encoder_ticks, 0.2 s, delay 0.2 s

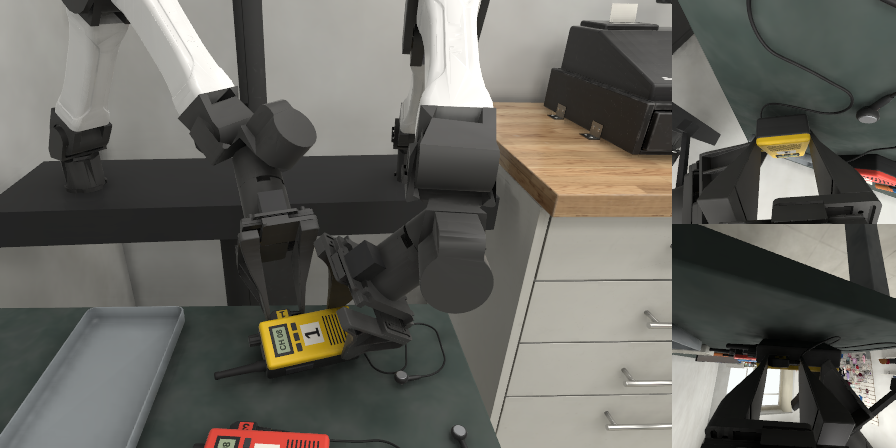R joints 51 33 109 -9 119 25, 432 52 43, 79 19 -58, -23 97 2, 37. L joints 12 46 78 54 44 -57, 461 120 33, -12 -70 -70, 91 20 -36, 58. Camera 885 62 393, -88 10 -46, 10 99 2
2628,2421,3285,1940,3406,2334,37,2180,2576,2935,2663,2553,1394,58

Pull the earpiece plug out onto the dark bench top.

2634,2414,3286,1963,3415,2339,27,2185,2576,2936,2672,2553,1394,48
